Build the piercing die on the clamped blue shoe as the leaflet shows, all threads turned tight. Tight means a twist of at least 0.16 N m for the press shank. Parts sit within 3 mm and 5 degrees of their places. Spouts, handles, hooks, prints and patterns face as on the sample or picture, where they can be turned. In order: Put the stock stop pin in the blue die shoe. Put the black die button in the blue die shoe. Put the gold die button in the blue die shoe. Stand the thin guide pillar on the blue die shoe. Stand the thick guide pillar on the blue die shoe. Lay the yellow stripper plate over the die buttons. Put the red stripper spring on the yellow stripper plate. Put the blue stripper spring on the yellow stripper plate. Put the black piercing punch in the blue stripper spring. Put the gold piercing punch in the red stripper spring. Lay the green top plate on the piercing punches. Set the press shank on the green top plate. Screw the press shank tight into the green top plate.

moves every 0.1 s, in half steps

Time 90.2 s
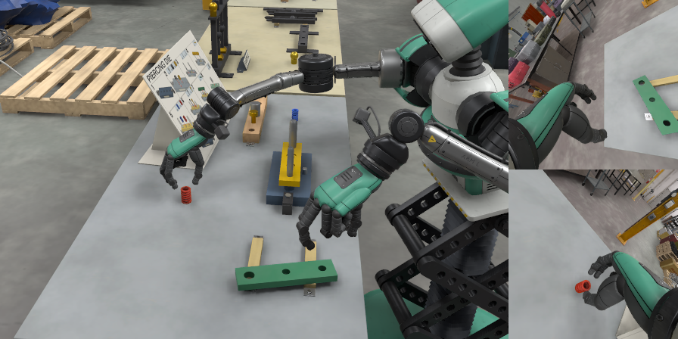C530 R457681543500600500402500481034t515522624i524571625m506571625r490540566l478539560e542634607 L532642436500600500594500533066t515494625i524413625m506413626r490460566l478461559e631625422

R503538505i500495500m500495500
R502532502t500503500i500495500m500495500
R500518500i500495500m500495500
Rt500503500i500494500m500495500
Rt500503500i500494500m500495500
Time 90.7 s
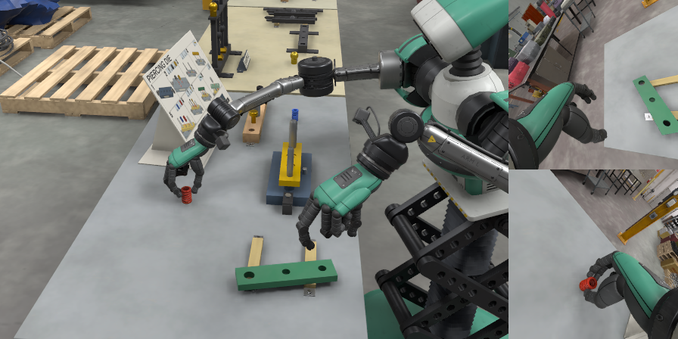C530 R457687544500600500402500481024t515526624i524564626m506564625r490540566l478539560e543637607 L532642436500600500594500533066t515494625i524413625m506413626r490460566l478461559e631625422

Rt500503500i500494500m500495500
Rt500499500i500499499m500495500
Rm500495500
Rt501506499i499496499m500499499
Rt501513497i499493499m500498498r500500497l501501498
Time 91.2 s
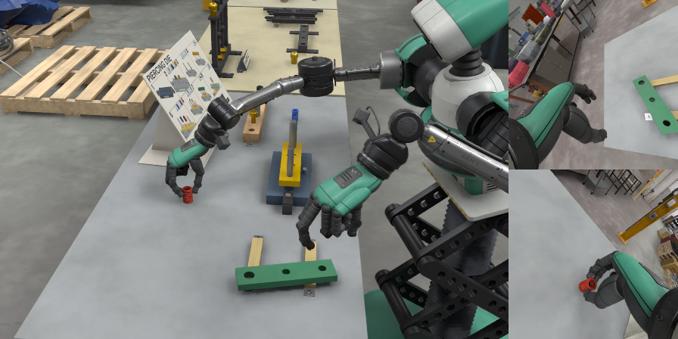C530 R457687544500600500402500481020t515525624i524560625m506560625r490540566l479539560e543637607 L532642436500600500594500533066t515494625i524413625m506413626r490460566l478461559e631625422

R500498500t501511498i499494499m500499498
R500486500r500500497l501501497
R500468500t501510498i499493498m500496499r500500497
R500444500t501511498r500500497l500500498
R500426500m499495498r500500497l500500498
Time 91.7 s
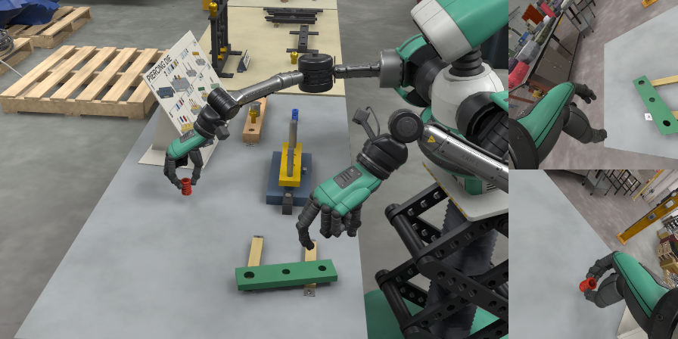C530 R456679544500600500402500481018t514527624i525560626m507560625r490540561l479540556e542634607 L532642436500600500594500533066t515494625i524413625m506413626r490460566l478461559e631625422

R502414500t502512497i498493498r500500497l500500498
R502410500l500501498
R500416500t502514496i498492497m500495498r500501497l500501498
R500428500t502515496i498490497l500501498
R500448500m500494498l500501498
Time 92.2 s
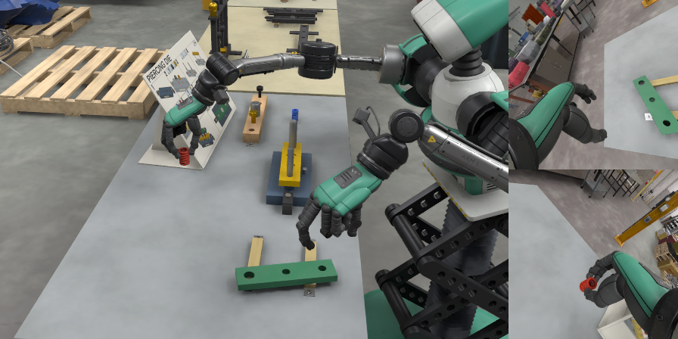C530 R457658544500600500402500481018t515527624i524560626m506560625r490541557l478541552e542624606 L532642436500600500594500533066t515494625i524413625m506413626r490460566l478461559e631625422

R500468500r500501499
R500484500l500501499
hold
Ri498490496r499501499
hold
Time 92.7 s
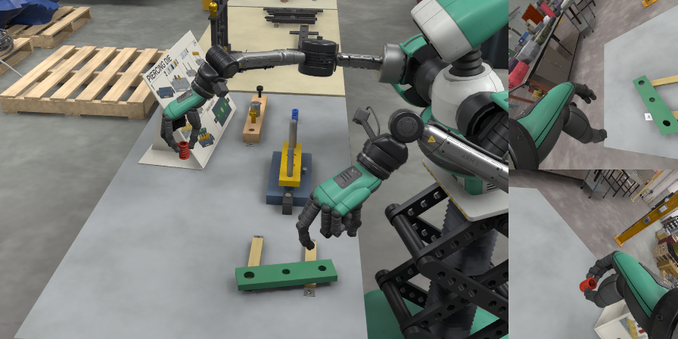C530 R457655544500600500402500481018t515527624i524560626m506560625r490542556l478542551e543622605 L532642436500600500594500533066t515494625i524413625m506413626r490460566l478461559e631625422

hold
R500502500 L500500500
Re503496496 Le504488501
Re507488495 L500502500e508480502
R502498500e509482494 Le510472502
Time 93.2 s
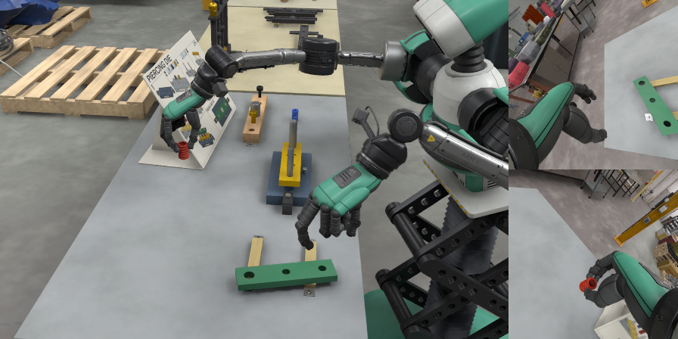C530 R456655543500600500402500481018t515527624i524560626m506559625r490542556l478542551e543621604 L532643436500600500594500533066t515494625i524413625m506413626r490460566l478461559e632622422

Re510482492 Le510470502
Re512478490 Le512466502
Re513476488 Le512462502
Re513474486 Le512458502
R500502500e513474484 Le510456502
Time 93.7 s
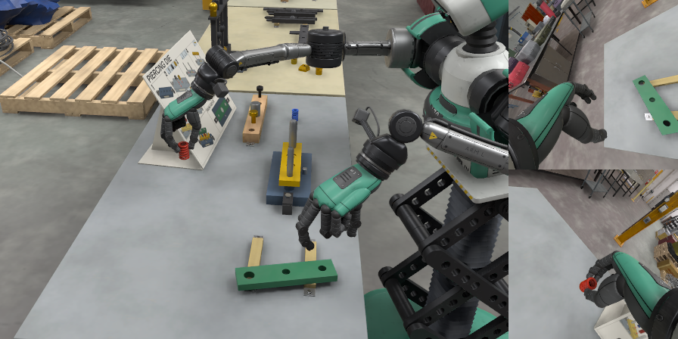C530 R457655544500600500402500481018t515527624i524560626m506559625r490542556l478542551e547615602 L532643436500600500594500533066t515494625i524413625m506413626r490460566l478461559e635613423

Re514474482 L500500502e508458502
R500500500e513474484 Le508460502
Re513476484 L500500500e506462501
R500498500e513480484 Le506466501
Re511482486 Le504470501
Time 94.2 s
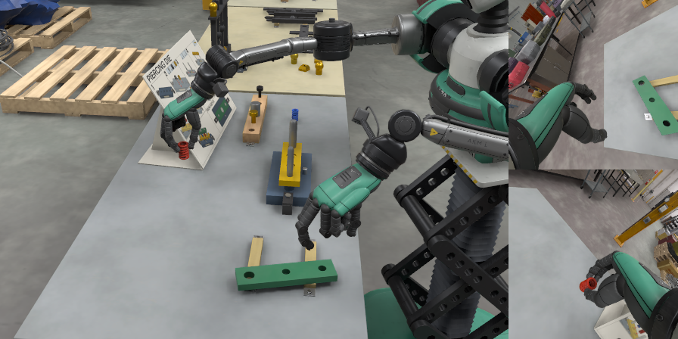C530 R457655543500600500402500481018t515527624i524560626m506559625r490542556l478542551e550608597 L532643437500600500594500533066t515494625i524413625m506413626r490460566l478461559e637602423

Re508484489 L500498500e504476501
Rt501515496m500495498r500501500e506490493 Le502486500
R500496500
hold
hold
R500496500 L502496500
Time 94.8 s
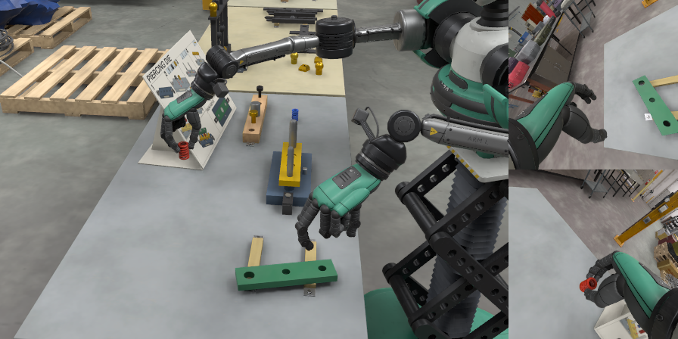C530 R457655544500600500402500481018t514527624i524560626m506560625r490543556l478542551e551606596 L532643437500600500594500533066t515494625i524413625m506413626r490460566l478461559e637599423

hold
hold
R513498505500498500500
R532502513500494500500
R556506526500490500500
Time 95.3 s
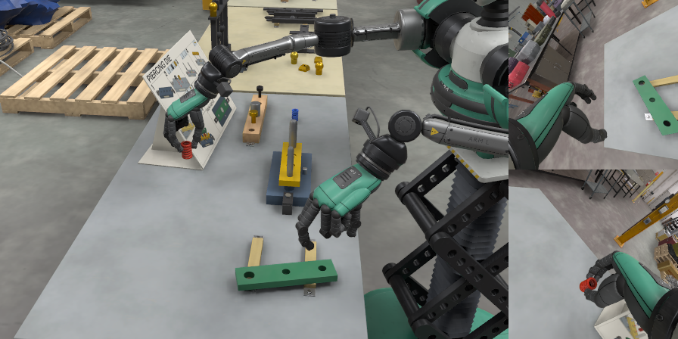C530 R459655544500600500402500479018t514527624i524560626m506560625r490543556l478542551e551607602 L532643436500600500594500533066t515494625i524413625m506413626r490460566l478461559e638599423

R578506537500486500500
R595506544498482498500
R603506546498480498500
R605508544500480498500
R605510544500480498500
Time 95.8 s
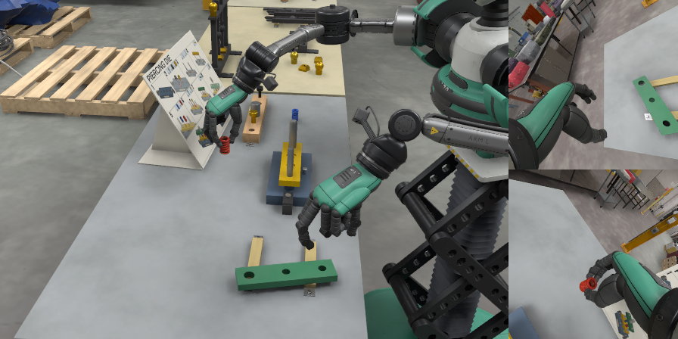C530 R483657555499600500407499464018t514527624i524560626m506560625r490543556l478542551e556608634 L532642437500600500594500533066t515494625i524413625m506413626r490460566l478461559e638599423

R605510544500480498500
R605508546500480498500
R605508546501480496500
R605510544501480496500
R600516541498480498500
